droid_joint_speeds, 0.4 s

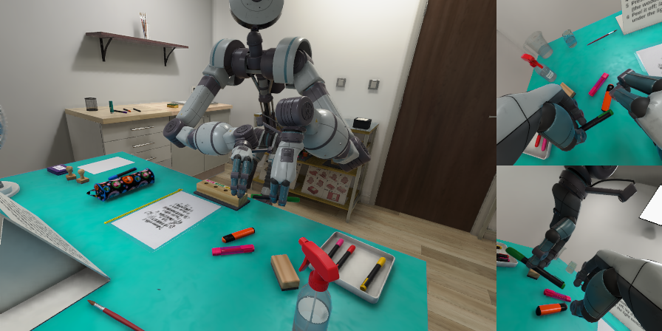R joints 67 7 -80 104 -20 -68 69, 637 310 121, 52 24 -82, 74 35 57, 30, tips 22 33 153, 34 83 154, 9 83 154. L joints 36 43 -1 115 37 -106 40, 595 426 127, -31 -14 -94, -85 -41 34, 7, tips 21 -44 153, 33 -72 155, 9 -72 154. Torso joints 467. Base. Camera 1219 707 466, -79 -50 -34, -55 83 6

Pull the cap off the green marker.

[0.02, -0.04, 0.03, -0.02, 0.14, -0.05, -0.06, 0.79, 0.000, 0.008, 0.000, -0.001, -0.002, 0.000, 0.000, -0.001, 0.000, 0.00, 0.00, 0.00, 0.00, 0.00, 0.00, 0.00, 1.00, 0.000, 0.000, 0.000, 0.000, 0.000, 0.000, 0.000, 0.000, 0.000, 0.000, 0.000, 0.000, 0.000]
